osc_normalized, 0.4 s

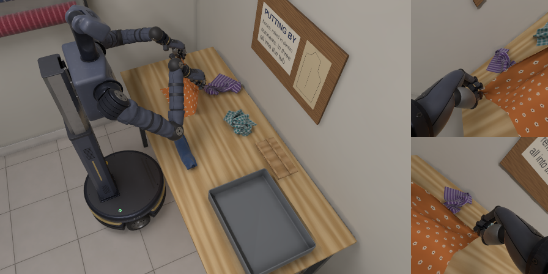R 527 -52 201, 7 0 -100, 100 1 7, 0, tips 14 53 119, 22 54 125, 4 58 126, -12 50 121, -28 52 109. L 527 187 200, 7 0 -100, -100 5 -7, 0, tips 15 -51 120, 23 -59 125, 4 -52 123, -12 -51 121, -27 -53 110. Base. Camera 7 -1225 1414, 27 55 -79, 90 -43 1

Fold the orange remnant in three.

[-0.237, 0.001, -0.006, -0.007, 0.095, -0.002, 1.00, 0.000, 0.000, 0.000, 0.000, 0.000, 0.000, 0.000, 0.000, 0.000, 0.000, 0.000, 0.000, 0.000, 0.000, 0.000, -0.240, 0.000, -0.004, 0.003, 0.093, 0.001, 1.00, 0.000, 0.000, 0.000, 0.000, 0.000, 0.000, 0.000, 0.000, 0.000, 0.000, 0.000, 0.000, 0.000, 0.000, 0.000, 0.000, 0.000, 0.000]
